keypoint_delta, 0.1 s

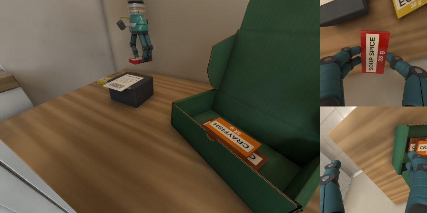R 251 97 2, -2 100 4, -51 -4 86, 126, tips 0 -75 146, 12 74 147, -12 74 146. L -83 128 552, 0 100 0, -67 0 74, 44, tips 0 31 145, 12 -30 146, -12 -30 146. Base. Head 46 35. Camera 241, 0 57 82, 100 0 0

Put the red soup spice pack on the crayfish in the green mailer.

R500500500t500499500i500500500m500500501 L520500448505500484495500517t500488497i500509498m500509498 B500500500 E500500
